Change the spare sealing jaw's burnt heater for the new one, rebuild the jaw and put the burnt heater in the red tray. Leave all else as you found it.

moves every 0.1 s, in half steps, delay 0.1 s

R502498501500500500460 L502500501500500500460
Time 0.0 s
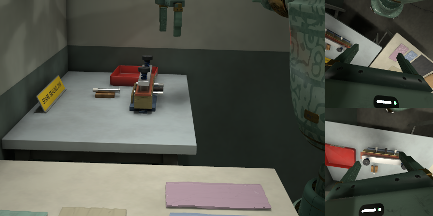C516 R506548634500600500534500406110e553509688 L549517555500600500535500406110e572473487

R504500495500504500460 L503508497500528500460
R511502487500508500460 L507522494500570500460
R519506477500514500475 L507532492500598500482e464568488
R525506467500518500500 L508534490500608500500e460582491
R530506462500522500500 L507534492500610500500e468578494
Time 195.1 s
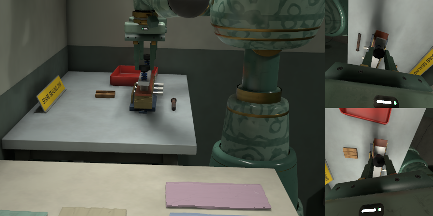C516 R490571647501600500597499523030e554528675 L488570598500600500400500504030e515514531

R494500498499624504500 L503504503502622501500
R494500498498624506500 L503504503502624501500
R494500498500624506500 L504504501502624501500
R494500498500624504500e511500444 L504504501502624501500
R494500498500624504500e503498480 L506504502502624501500
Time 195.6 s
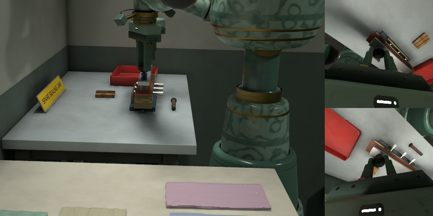C516 R490571647501600500563499422030e560530654 L488570599500600499460501592030e509509530

R494500498500624504500e501500503 L506504502502624501500
R494500498500624504500e499500508 L506504502502624501500
R494500498500624504500e499502508 L504504500502624501500
R494500500500622504500e500500506 L504504500502622501500
R494500500500614504500e500500504 L504504500503614499500
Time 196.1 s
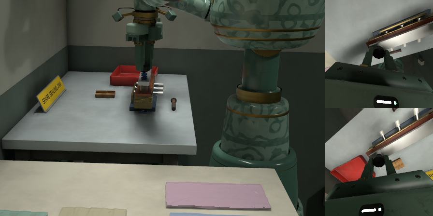C516 R490571647501600499457500410030e560530651 L488570599499600499565501576030e505506529

R494500500500574504500e500500506 L504504500501574498500
R494498500501530503500
L504504500501506498500
hold
hold
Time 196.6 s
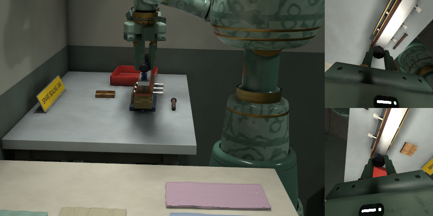C516 R490571647501600499416501445030e560530650 L488570599499600500595501531030e504504529

R494500498501450503516e495502545 L504504500501452498516
R494500498501400503500 L504504500501402498500
R496500500501380503500 L503502499501380498500e519518501
R500500500502378501500 L500500500500378500500
R502500501500378500500 L502500501500378500500
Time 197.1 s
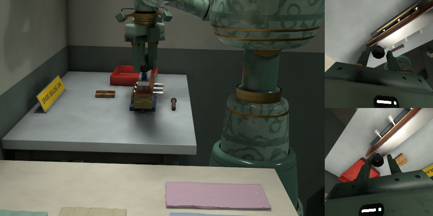C516 R489571646500600500459500409046e558530663 L489571599500600500564500577046e506506529

R502500501501378498500 L500500500500378500500
R502500501501378498500 L500500500500378500500
R502500501501380498500 L500498500500378500500
R502500501500380500500 L502498501501378498500
R502500501500378500500e477480545 L500500500501378498500e519520505
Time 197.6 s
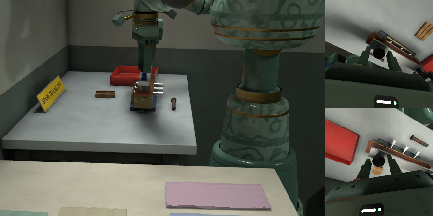C516 R489571646500600500564500424046e552525682 L489571599500600500458500591046e510510530

R502500501501378498500 L500500500500380500500
R500500500501378498500 L500500500498380499500
R500498500500380500500e479480528 L500500500500378500500
R500498500500380500500 L500500500500378500500
R502500501501378498500 L502498501500378500500
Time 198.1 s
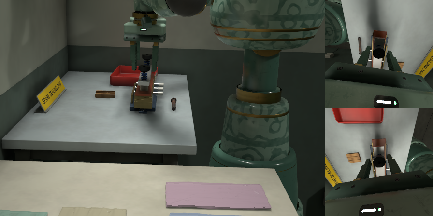C516 R489571646500600500597500525046e545519693 L489571599500600500400500502046e515514531

R500500500501378498500e481482521 L502500501501378498500
R500500500500378500500 L500500500501378498500
R500500500500380500500 L501500498500378500500
R500498500500380500500e486484514 L500498500500378500500e535520520
R502498501501378498500 L500498500500380500500
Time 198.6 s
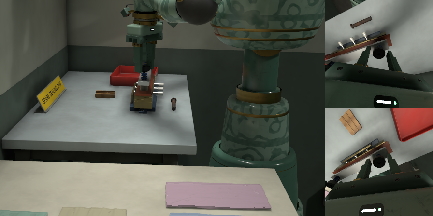C516 R489572646500600500520500598046e540514698 L489571599500600500455500411046e521519534

R502500501501378498500 L501500498500378500500
R500500500500378500500 L500500500500378500500
R500500500500378500500e489488511 L500500500500378500500
R502498501500388500500 L502500501500388500500
R502498501500428500500 L503500499500428500500
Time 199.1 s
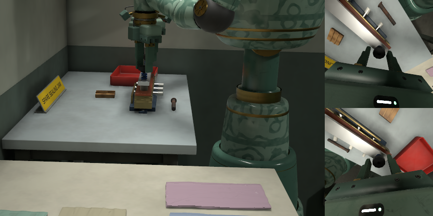C516 R489572646500600500420500561046e536510702 L489571599500600500561500421046e532524541

hold
hold
hold
R500500500500550500476 L499498502500550500476
R500500500500598500500e513514488 L499498502500600500500e459486467
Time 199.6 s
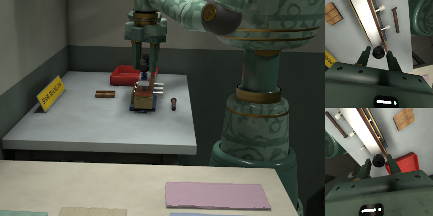C516 R489571647499600500406500533046e535509703 L489571599500600500583500444046e536526544

R501500498500620500500 L500500500500620500500
R499500497499622502500 L500500500500622500500
R498500499499622502500 L500500500499624502500
R498500499499622502500e517518483 L500500500501624503500
R498500499499622502500 L500500500500622500500
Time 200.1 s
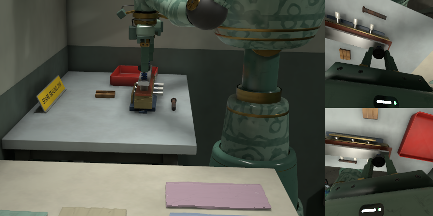C516 R490571647500600500478500598033e538512700 L489571599500600500495500400032e525521537

R498500499499622502500 L500500500500622500500
R498500499499622502500e520520482 L501500503500622500500
R498500499499622502500 L501500503499622502500
R498498499499622504500 L501500503499620502500
R498498499499622504500e523522474 L501500503499622502500
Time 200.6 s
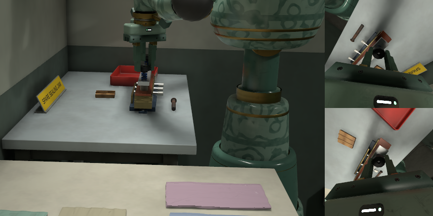C516 R490572646501600500578499562033e543517695 L489571599500600500408500461032e517516532

R498498499499622504500 L501500503501622503500
R498498499499622504500 L504500501501622503500
R498498499499622504500e527522463 L504500501501622503500
R498498499499622504500 L504500501502622501500
R498498499500622504500 L504500501502622501500
